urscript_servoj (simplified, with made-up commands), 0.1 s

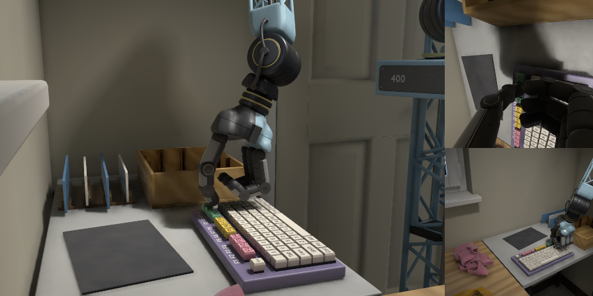R joints 40 47 32 134 -137 30 -50, 611 -124 59, 41 -12 -90, -87 25 -43, 0, tips 0 1 175, 30 14 132, 0 14 132, -30 14 132. Torso joints 535. Base. Camera 1053 587 306, -53 -82 -18, -84 54 0
servoj([0.7046, 0.8162, 0.5548, 2.3320, -2.3972, 0.5208, -0.8687])
rq_move(255)
set_thumb([0.000, 0.001, 0.175])
set_index([0.030, 0.014, 0.132])
set_middle([0.000, 0.014, 0.132])
set_ring([-0.030, 0.014, 0.132])
set_torso([0.535])
set_base([0.000, 0.000, 0.0000])

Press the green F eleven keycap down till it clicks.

servoj([0.7009, 0.8603, 0.5487, 2.3145, -2.4177, 0.5426, -0.8629])
set_thumb([0.000, 0.001, 0.176])
set_index([0.030, 0.014, 0.133])
set_middle([0.000, 0.015, 0.132])
set_base([0.000, 0.000, 0.0005])
